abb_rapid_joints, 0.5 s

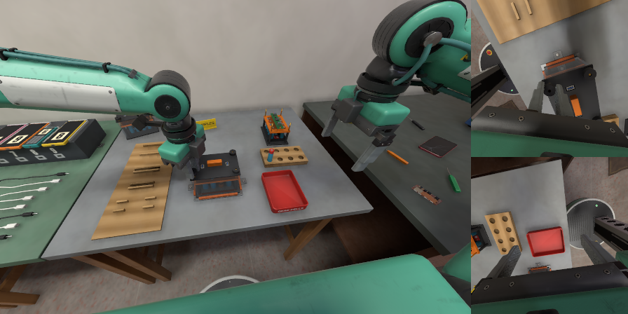R joints 123 68 -89 130 -59 106 -23, 372 -297 215, -1 0 -100, -100 0 1, 110. L joints 120 29 -103 121 113 -79 147, 428 63 126, 1 0 -100, 87 -49 1, 19. Torso joints 522. Base. Head -8 45. Camera 135 -13 456, 70 -10 -71, -14 -99 0
T_ROB_R: MoveAbsJ [122.8,67.7,-88.5,129.8,-59.3,105.9,-23.4], vmax, fine, tool0;
T_ROB_R: g_MoveTo 110.0;
T_ROB_L: MoveAbsJ [120.3,29.1,-103.2,121.2,113.2,-78.7,147.3], vmax, fine, tool0;
T_ROB_L: g_MoveTo 19.5;
Set_torso [522.4];
Set_base [0.0,0.0,0.0];
Set_head [-8.3,44.7];

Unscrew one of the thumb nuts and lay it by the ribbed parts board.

T_ROB_R: MoveAbsJ [122.7,67.7,-88.6,129.9,-59.4,105.8,-23.4], vmax, fine, tool0;
T_ROB_L: MoveAbsJ [114.7,32.3,-97.5,115.2,110.6,-86.6,95.8], vmax, fine, tool0;
T_ROB_L: g_MoveTo 0.0;
Set_torso [523.6];
Set_base [0.2,0.1,0.0];
Set_head [-8.1,44.6];
